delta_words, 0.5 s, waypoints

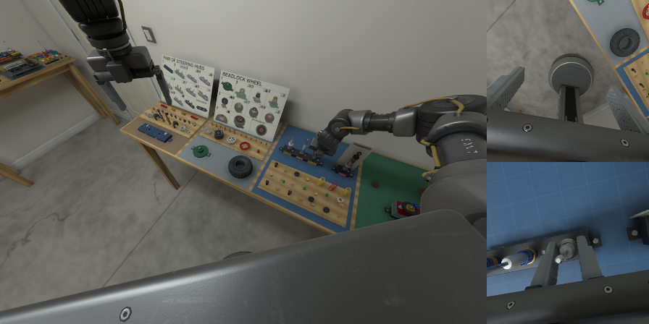R 382 650 524, 20 90 38, 88 0 -47, 25. L -264 263 384, 0 100 0, 98 0 20, 110. Base. Camera 722, 0 82 58, 100 0 0

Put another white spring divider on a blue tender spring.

R up 2 away 1 tipaway 0 open 15 L right 0 B500500500
